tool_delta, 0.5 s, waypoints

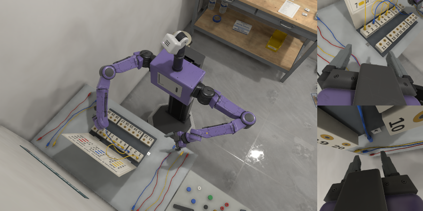R -430 1551 691, -33 69 64, -84 8 -53, 54. L 74 1421 423, -79 61 -8, -9 1 100, 94. Base. Camera 2477, 1 90 44, 100 -1 0

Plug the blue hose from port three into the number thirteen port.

R525507543494500506470 L500500500 B500500500
